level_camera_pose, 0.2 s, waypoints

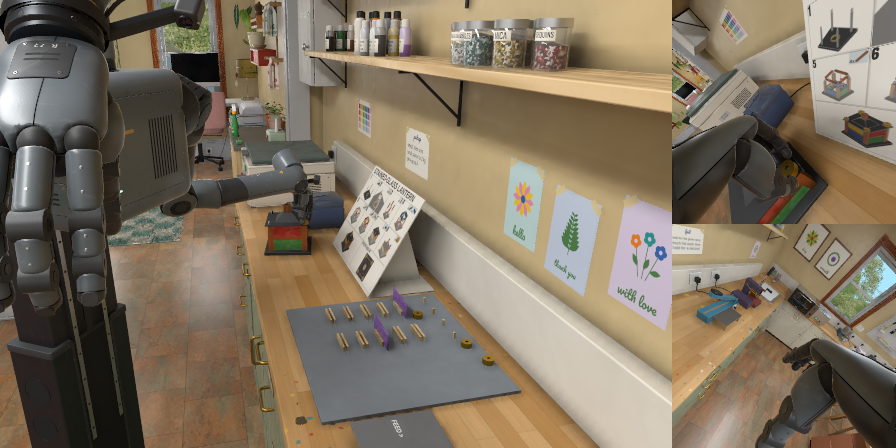R -163 130 334, -1 100 0, 19 0 -98, 96, tips 17 -13 122, 29 106 123, 6 107 125, -18 107 121. L -101 536 1628, 1 100 0, -22 0 -98, 26, tips 16 -25 124, 25 -68 125, 6 -68 125, -13 -40 66. Base. Camera 660, 0 32 95, 100 0 0
R459532333499600500519500402096t500500500i500500500m500500500r500500500 L475634657501600500478500402026t500500500i500500500m500500500r500500500 B500500500

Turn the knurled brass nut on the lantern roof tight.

R460533333499600500519501402096 L475634657500600500514500401026
